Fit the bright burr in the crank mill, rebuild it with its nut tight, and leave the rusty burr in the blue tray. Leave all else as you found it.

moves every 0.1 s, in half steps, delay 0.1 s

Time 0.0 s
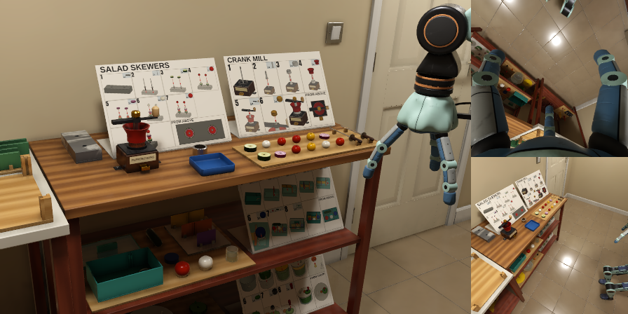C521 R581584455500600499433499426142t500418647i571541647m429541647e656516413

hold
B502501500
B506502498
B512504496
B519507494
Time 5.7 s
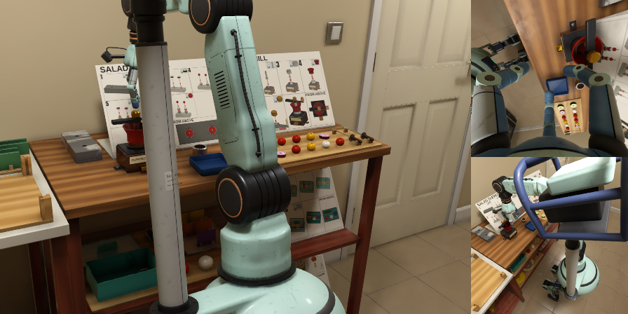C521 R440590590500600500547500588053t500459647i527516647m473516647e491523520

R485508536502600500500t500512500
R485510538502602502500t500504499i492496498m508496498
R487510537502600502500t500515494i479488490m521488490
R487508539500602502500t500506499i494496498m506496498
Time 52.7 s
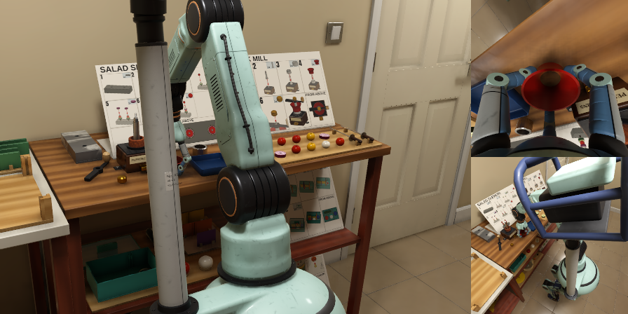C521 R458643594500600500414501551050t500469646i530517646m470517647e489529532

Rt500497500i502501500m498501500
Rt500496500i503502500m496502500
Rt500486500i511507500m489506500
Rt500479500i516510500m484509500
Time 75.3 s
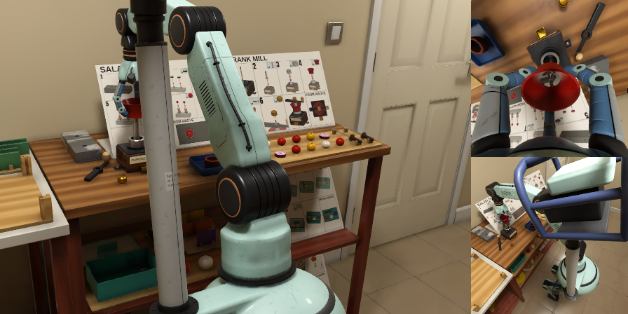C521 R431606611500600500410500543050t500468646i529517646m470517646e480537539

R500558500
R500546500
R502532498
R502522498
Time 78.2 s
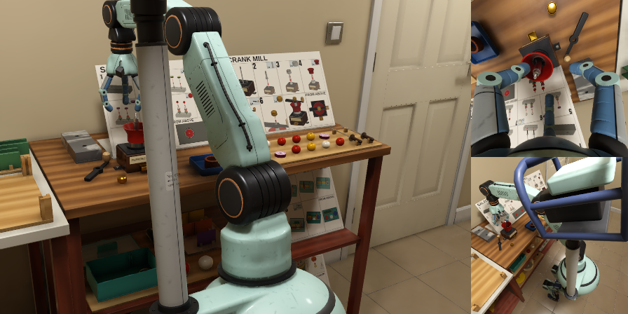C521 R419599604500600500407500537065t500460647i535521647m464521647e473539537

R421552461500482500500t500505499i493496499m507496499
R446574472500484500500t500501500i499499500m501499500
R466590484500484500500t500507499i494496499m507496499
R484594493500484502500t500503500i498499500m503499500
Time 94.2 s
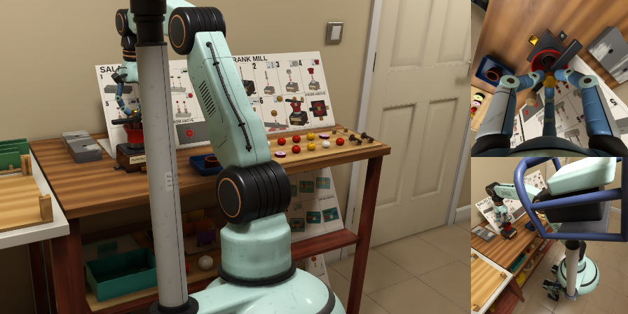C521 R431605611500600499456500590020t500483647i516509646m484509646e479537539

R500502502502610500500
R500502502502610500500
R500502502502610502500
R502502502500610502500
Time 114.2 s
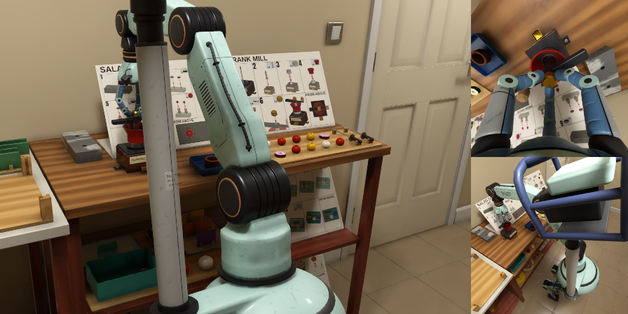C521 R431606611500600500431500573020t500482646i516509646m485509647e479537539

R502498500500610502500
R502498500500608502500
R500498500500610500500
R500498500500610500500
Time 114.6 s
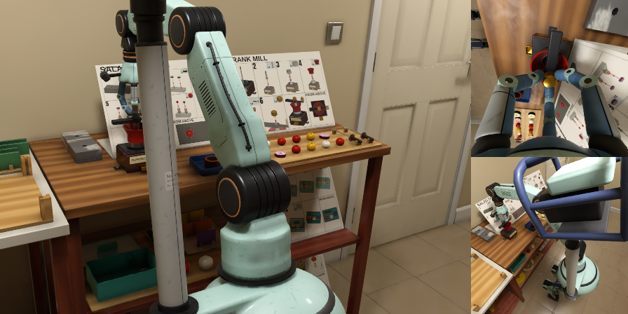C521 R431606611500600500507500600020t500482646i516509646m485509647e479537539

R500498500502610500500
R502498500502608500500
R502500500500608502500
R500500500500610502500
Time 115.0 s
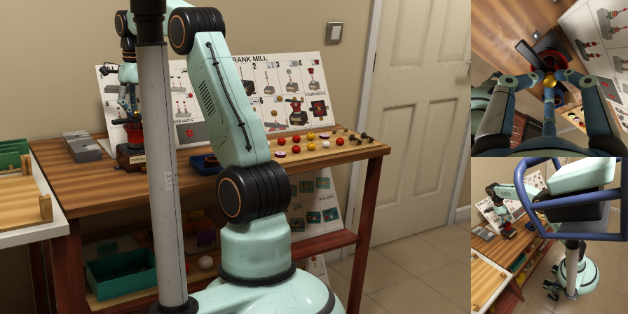C521 R431606611500600500572500569020t500482646i516509646m485509647e479537539

R500498500500608500500
R500498500500608500500
R502498500502608500500
R502498500502610500500
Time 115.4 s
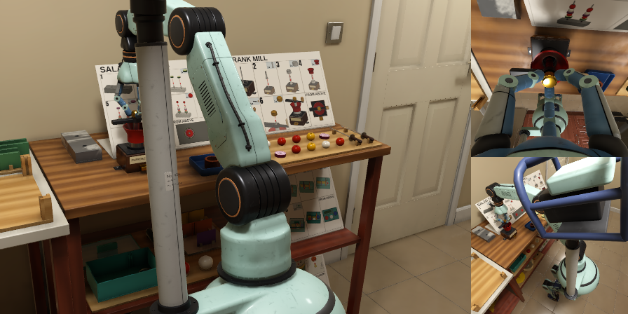C521 R431606611500600500599500483020t500482646i516509646m484509647e479537539

R500500500500602500500t500509496i487495494m512492494
R500500500500564500500t500503499i496498498m504497498
R500498500500516500500t500499500i501500500m499501500
R500498500500462500500t500497500i503501500m498502500
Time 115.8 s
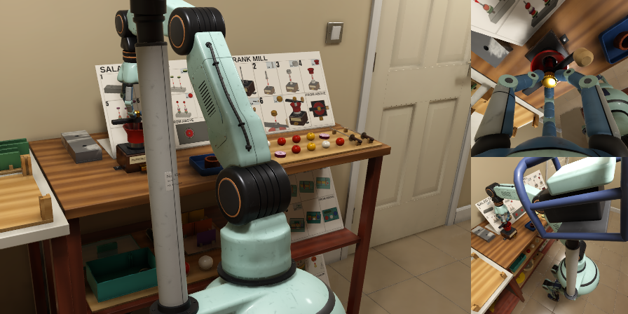C521 R431606611500600500573500432021t500481646i516509646m484509647e479537539

R500500500500418500500t500496500i503502500m497502500
R500500500500400500500
R500500500500396500500t500499500m497502500
R500500500500396500500i501501500m498501500
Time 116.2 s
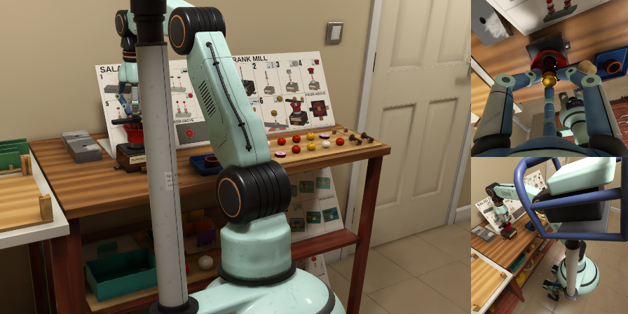C521 R431606611500600500597500474028t500477646i519511646m481511647e479537539

R502500500500398500500t500499500i501501500
R502500500500398498500
R500500500500398498500
R498502500498396500500
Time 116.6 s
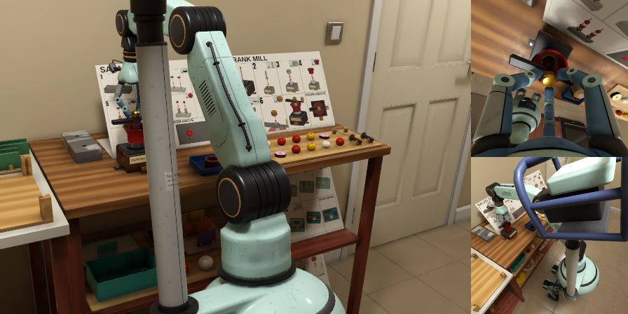C521 R431606611500600500582500558031t500476646i520512646m479512647e479537539

R500500500498398500500
R500500500500400500500
R500500500500400500500
R500500500500398498500
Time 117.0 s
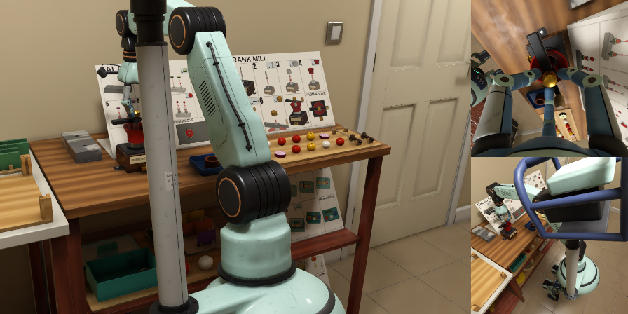C521 R431606611500600500526500597032t500476646i520512646m479512647e479537539

R500500500500404498500t500505500i496498500m506497499
R500500500500442500500
R500500500500480500500t500505500i496497500
Rt500505500i496497500m504498500
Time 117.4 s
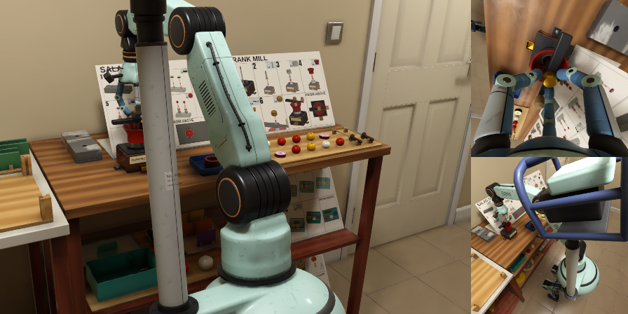C521 R431606611500600500463500593024t500480647i518511647m483509647e479537539

R500500500500500500500t500502499i497498499m503498499
Rt500507497i491494495m510495495
Rt500511494i485491491m515492491
Rt500512494i484491491m516491491
hold
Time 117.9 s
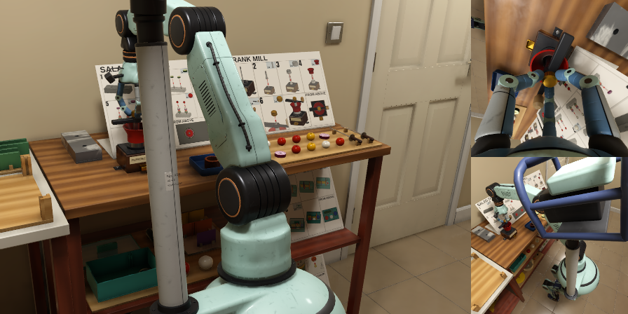C521 R431606611500600500463500593020t500482646i516510646m485508646e479537539

R500498500500506500500
R500500500500542500500
R500500500500580500500
R500498500500596500500
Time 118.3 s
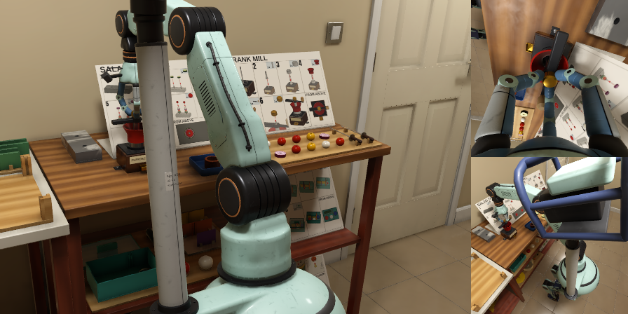C521 R431606611500600500493500600020t500482646i516510646m485509646e479537539

R500498500500596502500
R500500500500598502500
R500500500500600500500
R500500500500598500500
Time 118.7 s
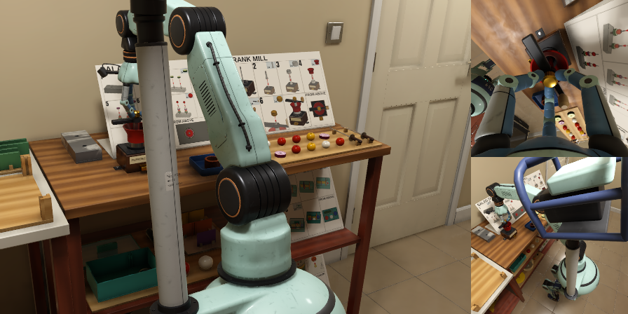C521 R431606611500600499563501578020t500482646i516509646m485509646e479537539

R500500500502594500500
R500498502502584500500
R500498502500572500500
R500500502500566500500
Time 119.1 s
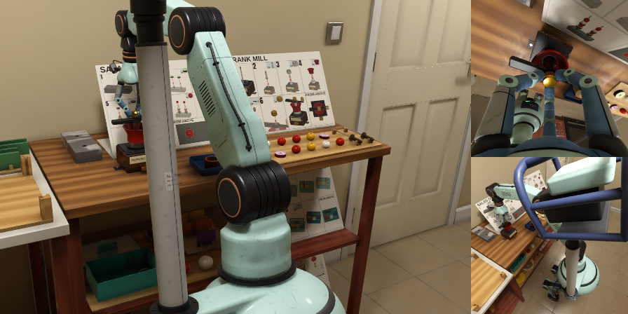C521 R431606611500600500597500525020t500482646i517509646m485509646e479537539

R500500502500566500500
R500498502500564500500i483494491m513490492
R500498502502564502500m512487492
R502498502502564500500i482497492m511486492
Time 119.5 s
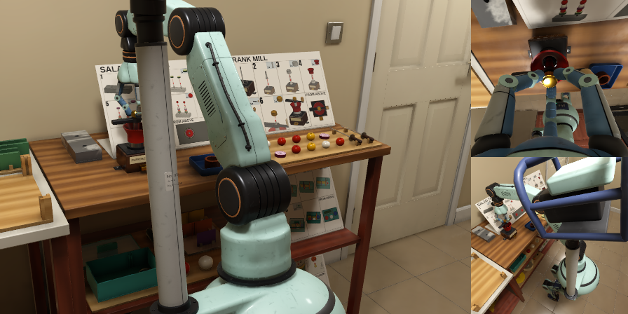C521 R431606611500600499599500483020t500482646i517506646m487512646e479537539

R502498500500564500500
R500500502500566500500i481500492m510484491
R502498502500560500500
R500498498500538500500i482503493m510481492
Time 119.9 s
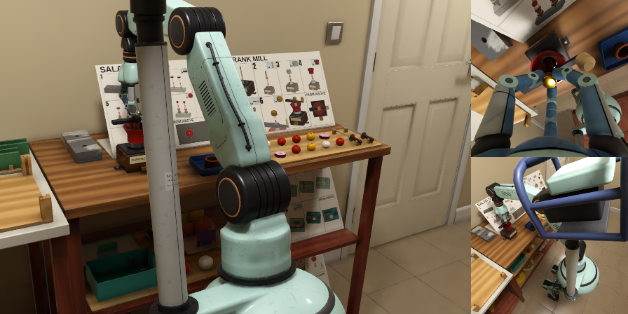C521 R431606611500600500579500439020t500482646i516504645m487513646e479537539

Rm509480491
hold
Rt500513494i483502493m508479491
Rt500510496i489498496m509487494
Rt500503499i495500499m502495499
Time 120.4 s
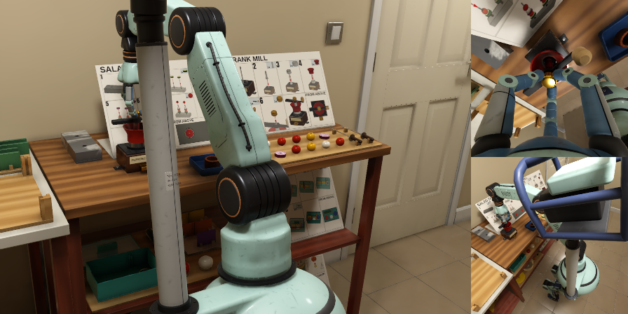C521 R431606611500600500572500431021t500481646i517506646m487513646e479537539

R500500500500502500500t500499500i501500500m499501500
R500500500t500497500i502502500m497501500
R500498500t500495500i503503500m495502500
R500480500t500489500i509508500m488503500
R502460498t500492500m490502500
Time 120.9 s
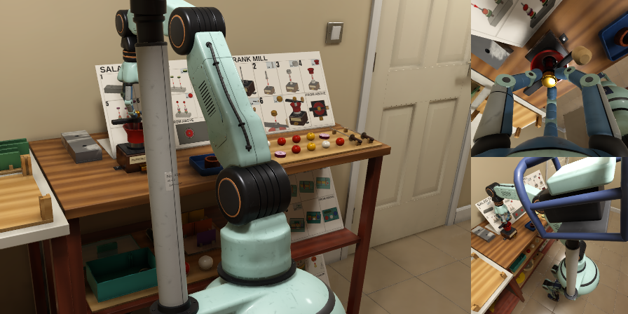C521 R431605611500600500572500431028t500477647i519508646m483515646e479537539

R506440491i506506500
R512430479t500496500i505504500m494501500
R524438456t500487500i511508500m488505500
R534454436
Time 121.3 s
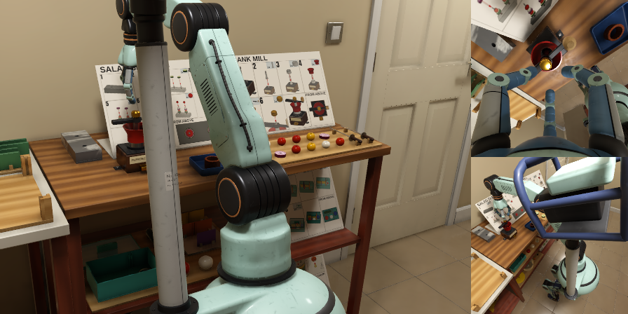C521 R434591606500600500572500430053t500465647i530517646m471518646e483532534

R542462424
R544466422i503502500
R537472429
R533476438
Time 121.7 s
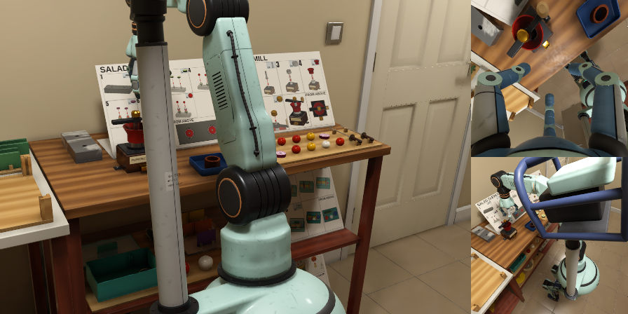C521 R442584591500600500572501430069t500457647i537521646m464521646e491524522

R524482455
R515490473
R508496488
hold
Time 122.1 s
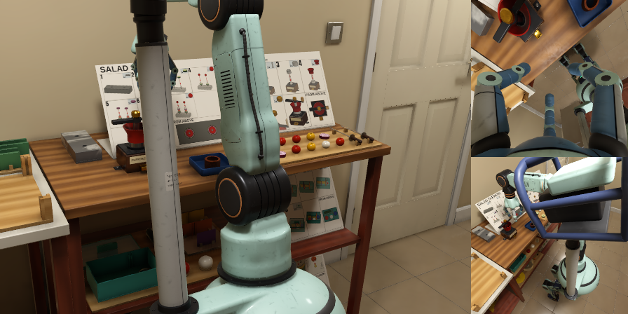C521 R447581583500600500572500430069t500457647i537521646m463521646e497520512

R500500500
hold
hold
hold
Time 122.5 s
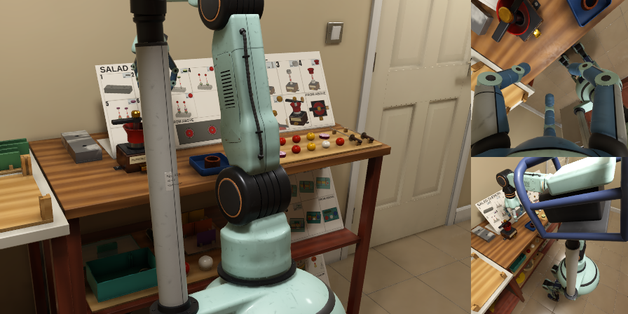C521 R447581583500600500572500430069t500457647i537521646m463521646e497520512

hold
hold
hold
hold
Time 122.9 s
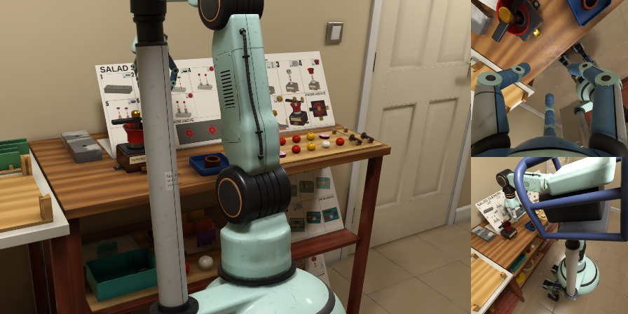C521 R447581583500600500572500430069t500457647i537521646m463521646e497520512

done
